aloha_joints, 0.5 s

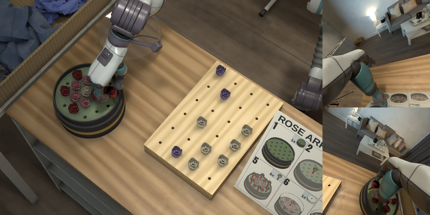R joints 21 83 41 102 67 -87 35, 619 -706 202, 0 2 -100, 85 -52 -1, 15, tips 22 34 153, 23 82 154, 9 56 79. L joints 116 8 -42 89 36 -115 47, 830 -53 295, 0 0 -100, -100 0 0, 119, tips 21 13 152, 30 -130 154, 6 -130 154. Torso joints 282. Camera 1224 -335 1441, -43 -16 -89, -30 95 -3
[2.020, 0.138, -0.732, 1.551, 0.622, -2.007, 0.815, 1.00, 0.021, 0.013, 0.152, 0.030, -0.130, 0.154, 0.006, -0.130, 0.154, 0.361, 1.446, 0.724, 1.784, 1.161, -1.524, 0.619, 0.13, 0.022, 0.034, 0.153, 0.023, 0.082, 0.154, 0.009, 0.056, 0.079, 0.282]

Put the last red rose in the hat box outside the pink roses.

[2.020, 0.138, -0.732, 1.551, 0.623, -2.008, 0.815, 1.00, 0.021, 0.013, 0.152, 0.030, -0.130, 0.154, 0.006, -0.130, 0.154, 0.332, 1.533, 0.650, 1.655, 1.100, -1.470, 0.784, 0.00, 0.022, 0.043, 0.151, 0.025, 0.073, 0.152, 0.009, 0.056, 0.079, 0.282]
